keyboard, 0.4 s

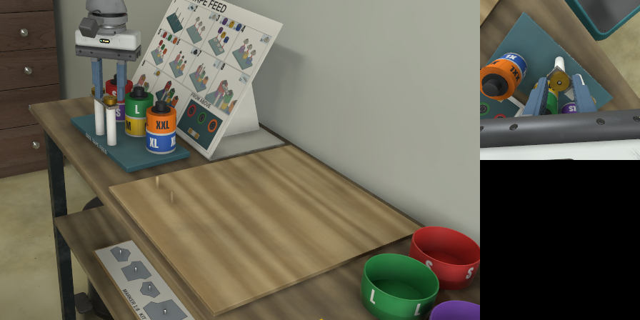R -224 376 998, -1 100 0, -100 -1 7, 32. Camera 1319, 3 45 89, 100 -7 0

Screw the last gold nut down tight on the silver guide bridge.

> i1 q47
